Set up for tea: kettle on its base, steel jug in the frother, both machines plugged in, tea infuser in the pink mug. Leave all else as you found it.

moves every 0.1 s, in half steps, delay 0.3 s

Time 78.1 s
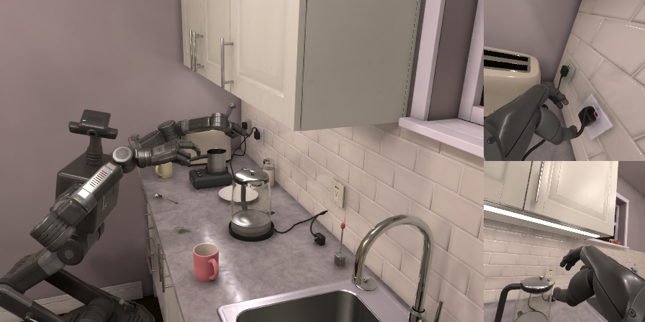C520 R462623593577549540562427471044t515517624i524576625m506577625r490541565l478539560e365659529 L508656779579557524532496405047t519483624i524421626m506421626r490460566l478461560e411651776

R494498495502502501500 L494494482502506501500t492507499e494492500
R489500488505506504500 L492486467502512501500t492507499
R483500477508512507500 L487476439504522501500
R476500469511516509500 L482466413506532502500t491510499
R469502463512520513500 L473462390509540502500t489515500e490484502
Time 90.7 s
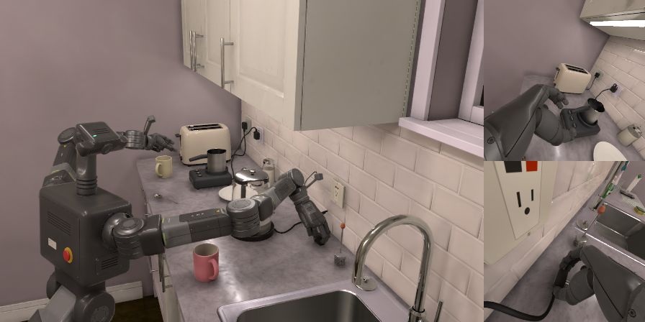C520 R574694589524595519543507410038t515519624i524571626m506573626r490541565l478539560e505651538 L429645691577553537538508408049t515485624i524421626m506421626r490459566l478461560e329635675

Rr500500497l501500497
Rt504537487i498481494m499481493r500500497l501501497
R498488499 L500498497t500506500i500495500m500494500
R498470499r500500497l500500498 L505496497498504499500t500511500i500489500m500489500
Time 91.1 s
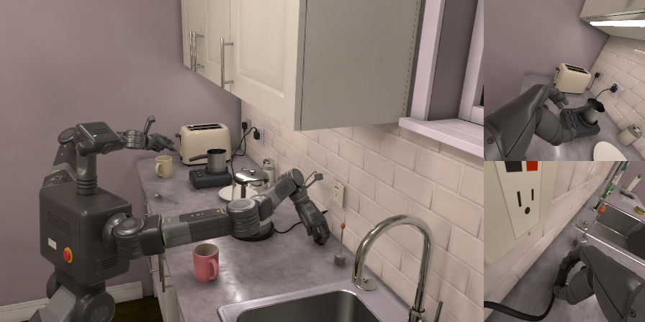C520 R574695589524595519543507410034t515521624i523570626m506571625r490541563l479539557e505651538 L429645691577553537538508408049t515485624i524421626m506421626r490459566l478461560e329635675

R496442502501498498500t503537486l500500498 L512494492497506497500t500515500i500486500m500486500
R492414509500492497500r500501497l500500498 L518492492495508496500
R485404521498484490500 L523490488494510495500
R478410531497474485500 L529490488492512493500
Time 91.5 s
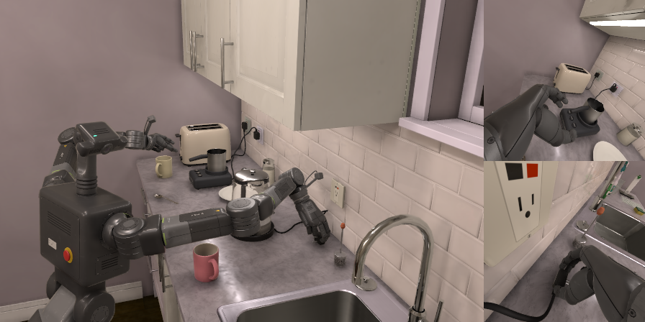C520 R574694589524595519543507410034t515521624i523570626m505570625r490541560l479540554e505651539 L429645691577553536538508408055t515488624i524418626m506418626r490459566l478461560e329635675

R475424539497468482500m500481493r499501499l500501499 L534488485492514493500
R475432542497466482500 L540488481494516492500e514498502
R472434545496466480500 L543486481492518491500
R472436545496464480500r500501499l500501499 L544486483491518492500
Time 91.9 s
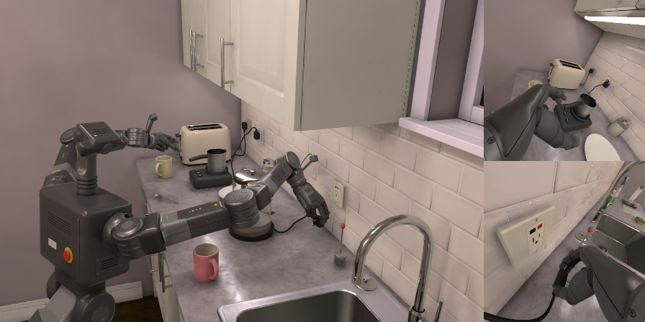C520 R572676593527594521553504415034t515521624i523570626m505571625r490541557l479540552e504644538 L435643689581552528531503405080t515501624i524406626m506406626r490459566l478461560e332635675

R471438543497464479500 L543486484491518492500
R472440542497466479500 L543488481491518492500
R469444542497466479500 L543486481492518491500
R469446542497466479500 L543486481492518491500e524500500
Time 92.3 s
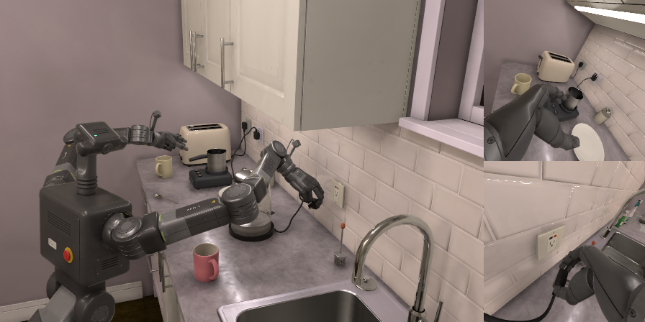C520 R567663602533591525571493430034t515521624i523570626m506571625r490542556l478541551e503639536 L444641685586548516520497402080t515501624i524406626m506406626r490459566l478461560e335635676

R468452541497466479500 L543486481491518492500
R466452539497466479500 L543486481491518492500
R465454538497466479500 L544486483491518492500
R465456538497466479500 L543488484491518492500
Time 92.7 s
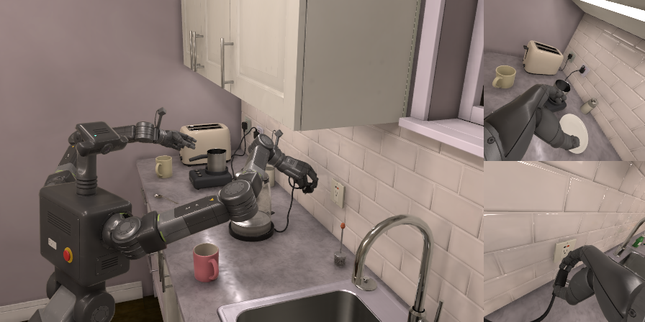C520 R562652611540586532584480449034t515521624i523570626m506571625r490543556l478541551e502636534 L453639681590544503508490401080t515501624i524406626m506406626r490459566l478461560e340636676

R463460540497468476500 L544488483491518492500
R463464540497468476500 L543486481492516491500
R463464540497468476500 L543488481492516491500e530506499
R463464537495468478500 L544488483491518492500e528506498
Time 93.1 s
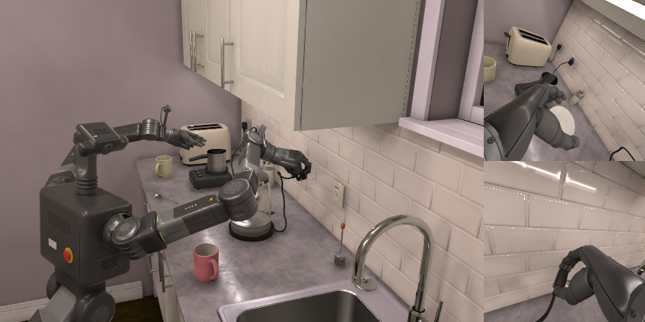C520 R556644619544581539589466470034t514521624i523570626m506571625r490543556l478541551e502634531 L463636677591540488495483402080t515501624i524406626m506406626r490459566l478461560e345637676

R463466534498468477500 L544486483491518492500e532502496
R463470534498468477500 L544488483491518492500
R464472532497468476500 L543486481492516491500
R463474531495468475500 L544488483491518492500
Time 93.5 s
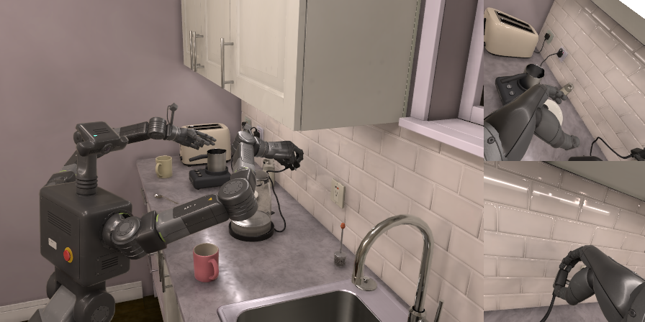C520 R550637627547575547587451491034t514521624i523570626m506571625r490543556l478541551e501633530 L472634673591533475482478404080t515501624i524406626m506406626r490459566l478461560e351638676

R464476527497468476500 L544488483491518492500
R462478523497468476500 L544486483491518492500
R463480518497468476500 L544486480492516491500
R462482517497468473500 L545486481491516489500
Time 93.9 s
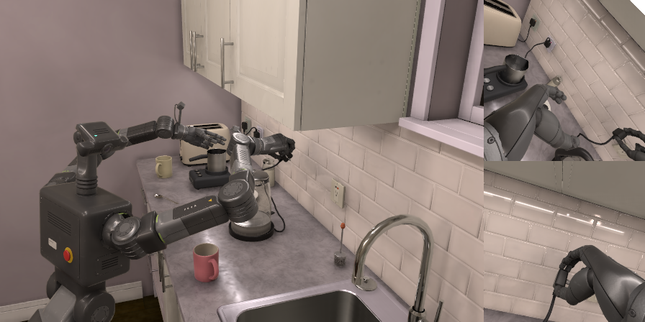C520 R543631634548568555577437511034t514521624i523570625m506571625r490543556l478541551e502633528 L482632669589527462469474409080t515501624i524406626m506406626r490459566l478461560e358640675

R464486514497470473500 L544488483489516491500
R463488513497470473500 L544488483491518492500e547512485
R464490508495470475500e500504479 L543488481491518492500e547510482
R464492506495470475500 L543488481492516491500
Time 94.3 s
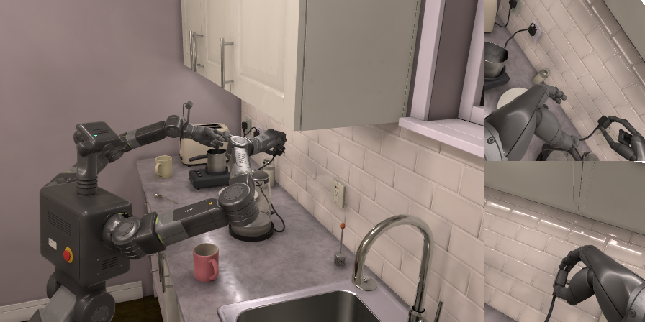C520 R536628639546562563561426528034t514521624i523570625m506571625r490543556l478541551e502635524 L491629665585519450457470415080t515501624i524406626m506406626r490459566l478461560e366642674

R463492503497472473500 L541488480492514493500
R463496500497472473500 L538492480494510495500
R463498500495472472500 L534494479495508496500
R466498500495472472500 L527498478
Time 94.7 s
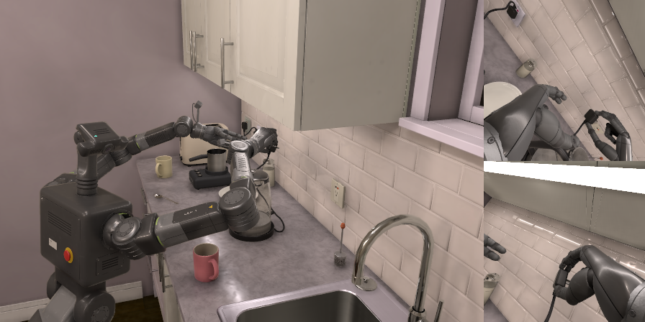C520 R530626641543557570543419540034t514521624i523570625m506571625r490543556l478541551e502636520 L499627661579512440447468422080t515501624i524406626m506406626r490459566l478461560e376645670

R466496500495474475500 L520498480
R472496499497478482500e504516493 L514498483
R477496499499484486500e505520497 L510498488
R484498500498488490500e504514501 L508498491
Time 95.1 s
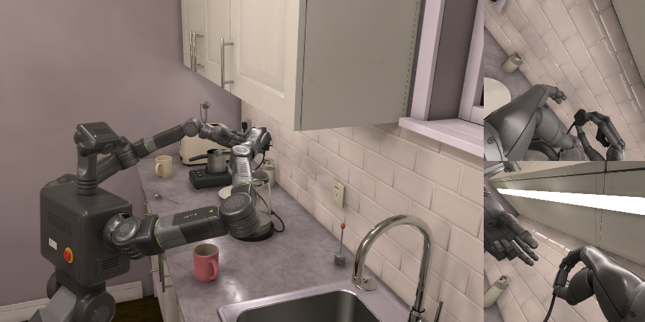C520 R523626642539551577514414549034t514521624i523570625m506571625r490543556l478541551e503638515 L508626656575507434440467427080t515501624i524406626m506406626r490459566l478461560e384647666

R490496499498492493500e502504501 L502498494
hold
L496498499
hold
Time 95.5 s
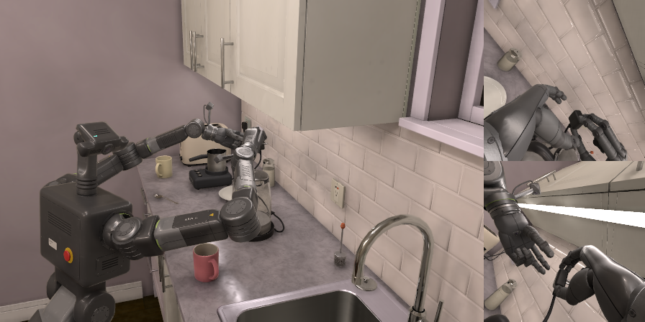C520 R519626642535548580499414552034t514521624i523570625m506571625r490543556l478541551e503641514 L511626654575507435440467427080t515501624i524406626m506406626r490459566l478461560e387646664

R497496500
hold
hold
L493496499
R494496500 L492496501
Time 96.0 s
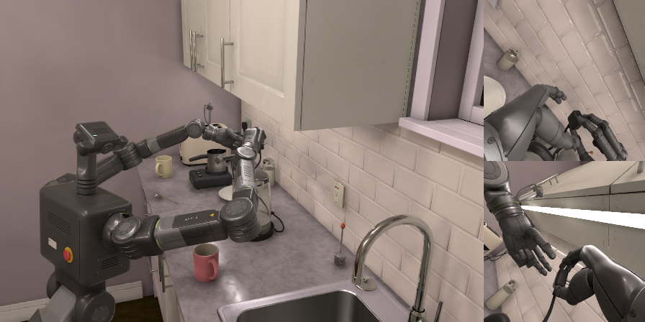C520 R518626642534548581497415552034t514521624i523570625m506571625r490543556l478541551e503641514 L511626653575507435440467427080t515501624i524406626m506406626r490459566l478461560e387646664

hold
hold
hold
L502500494497506497500t500495500i500503500m500504500
Rt505537486m500480492 L509502492495510493500t500494500i500504500
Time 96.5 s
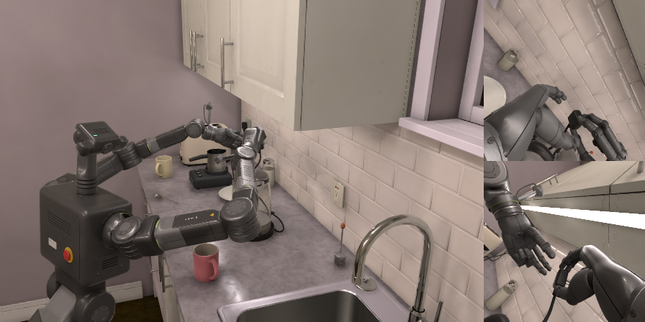C520 R518626642534548581497415552034t514521624i523570625m506571625r490543556l478541551e503641514 L511626653575507435440467427080t515501624i524406626m506406626r490459566l478461560e387646664

L516506490494512492500m500505500
L519506487494512492500t500495500i500504500m500505500
L521504481494510495500t500495500i500504500m500505500
L522502477495508496500t500495500i500504500m500505500
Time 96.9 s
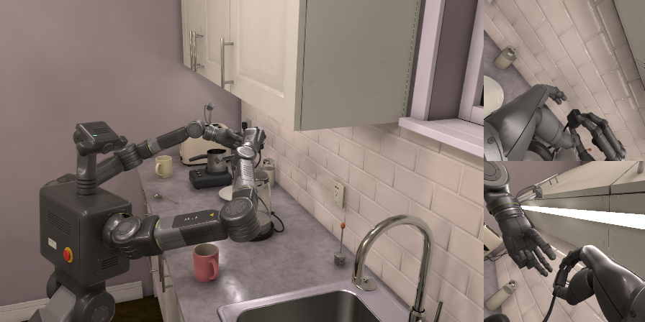C520 R518626642534548581497415552034t514521624i523570625m506571625r490543556l478541551e503641514 L512626653573505432437467430073t515497624i524409626m506409626r490459566l478461560e388648663

L520498477t500495500i500504500m500505500
L513498482t500495500i500504500m500505500
L506496490t500495500i500504500m500505500
L498496496t500496500i500504500m500506500
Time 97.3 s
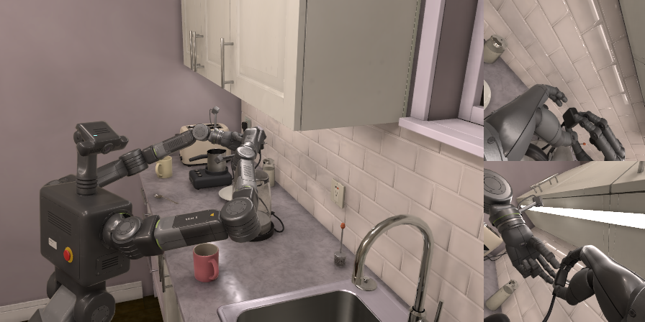C520 R518626642534548581497415552034t514521624i524570625m507571625r490543556l478541551e503641514 L517628649568500427431467436062t515492624i524414626m506415626r490459566l478461560e394652659

Lt500496500i500505500m500506500
Lt500496500i500505500m500506500
Lt500496500i500505500m500506500
Rt506537486m498480492 Lt500496500i500506500m500506500
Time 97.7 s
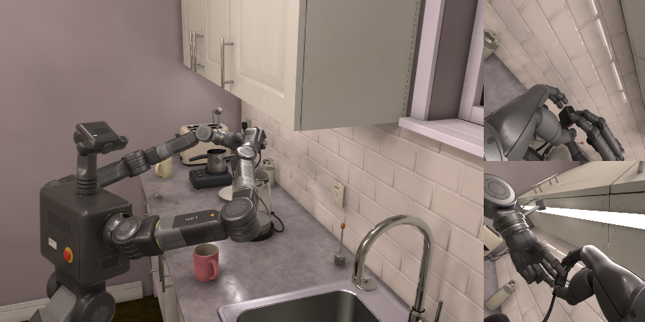C520 R518626642534548581497415552034t514521624i524570625m507571625r490543556l478541551e503641514 L519628647568499427431467436051t515486624i524419626m506422626r490459566l478461560e397652657

Lt500496500i500506500m500506500
Lt500496500i500506499m500501499
Lt500496500i500506500
Lt500501500i500505500
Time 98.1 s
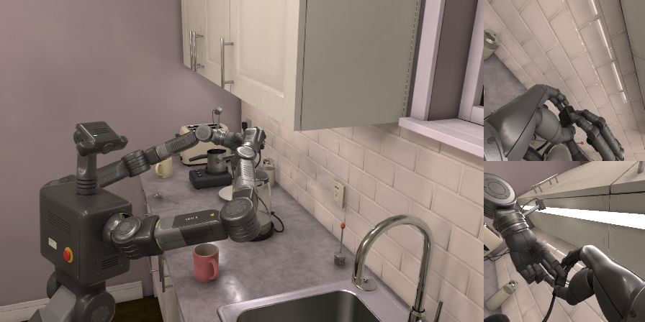C520 R518626642534548581497415552034t515521624i524570625m507571625r490543556l478541551e503641514 L519628647568499427431467436039t515481624i524425626m506429626r490459566l478461560e396652657

Rt503537486 Lt500494499i499503499m500505499
Lt502479495i498509497m500512497r500500498l501500498
Lt503466489i498515495m500516494r500500497
Lt504464487i498517495m499517493r500500497l501500497
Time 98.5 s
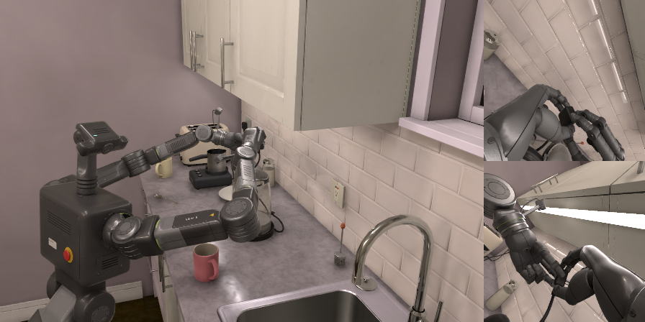C520 R518626642534548581497415552034t516521624i523570625m506570625r490543556l478541551e503641514 L519628647568499427431467436034t515479625i524430626m506429625r490459566l478461560e396652657

Li498518495m499519493r500500497
Lt504465487r500500497l501500497
Lr500500497
Rt501520496i499491498m500490497 Li498519494r500500497l500500498
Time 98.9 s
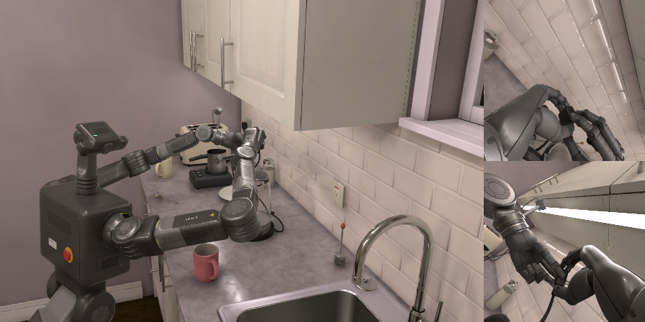C520 R518626642534548581497415552034t516521624i523570625m506570625r490543556l478541551e503641514 L519628647568499427431467436030t515476624i523431625m506431625r490460563l479461557e397652657

Rt501500500i500499500m500499500 Lr500500497l500500498
Rt500499500i500501500m500501500
Rt500499500i500502500m500502500 Lm499519492r500499498l500499498
Rt500499500i500502500m500502500
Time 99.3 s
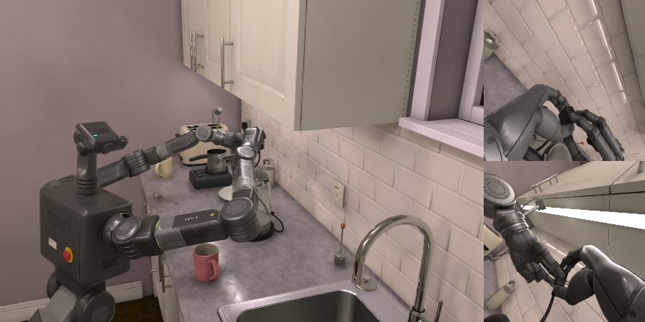C520 R518626642534548581497415552035t516520625i523570626m506570625r490543556l478541551e503641514 L519628647568499427431467436030t515476624i523431625m506431625r490460559l479461554e397652657

Rt500499500i500503500m500502500
Rt500493499i500508500m500508500r500500503l500500502 Lm500519492r499499499l500499499
Rt499490500i500512500m500512500r500499504l500499503
Rt499492500i500509500m500509500r500498507l501498506
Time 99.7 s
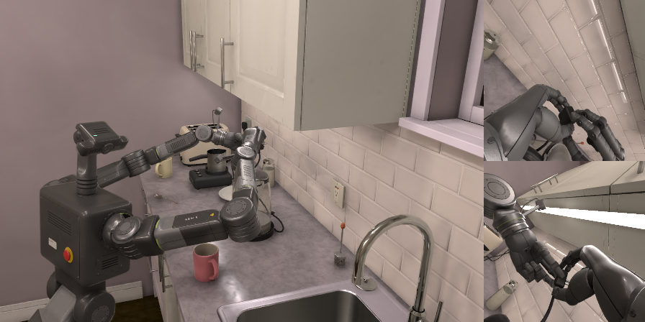C520 R518626642534548581497415552040t516518625i524572626m506573625r490543556l478541551e503641514 L519628647568499427431467436030t515476624i523431625m505431626r491459557l479460552e396652657

Rt499497500l500499503 Lr500498499l500499499
Rr500501503l500500502
Rr500500502l500500502
Rr500500502
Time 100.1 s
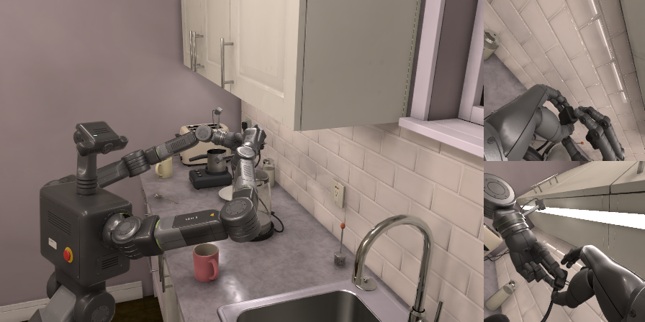C520 R518626642534548581497415552060t515509625i524584626m506584625r490541562l478540555e503641514 L519628647568499427431467436030t515476624i523431625m505431626r490458556l478459551e396652657

Rr500499502
Rl501500502e503510503
R496496499r500499501
R496498499
Rl500499501
R491494495 L496496499
